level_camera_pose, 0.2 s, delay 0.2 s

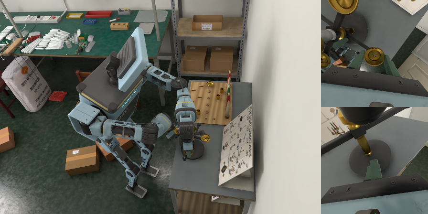R -18 1413 954, 59 53 -61, -72 1 -69, 0. L 2 1267 810, 0 100 0, 1 0 -100, 55. Base. Camera 1445, -9 73 67, 99 12 0
R496853489559553439428501431000 L501817452500600500501500400055 B500500500

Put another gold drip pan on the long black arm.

R496854488559554439428501431000 L494824451500600500499500400042
